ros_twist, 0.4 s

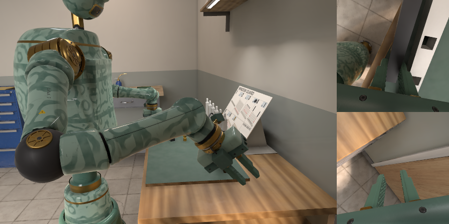R 524 -388 168, 68 1 -73, 70 -32 65, 28. L 275 499 24, 1 0 -100, 97 25 0, 20. Base. Camera 319 -891 455, 4 97 -23, 100 -5 -3

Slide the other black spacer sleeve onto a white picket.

right_twist: {linear: {x: 0.000, y: 0.000, z: 0.000}, angular: {x: 0.00, y: 0.00, z: 0.00}}
right_gripper: {position: 0.028}
left_twist: {linear: {x: 0.012, y: -0.009, z: 0.114}, angular: {x: 0.02, y: -0.02, z: -0.06}}
left_gripper: {position: 0.000}
cmd_vel: {linear: {x: 0.000, y: 0.000}, angular: {z: 0.000}}
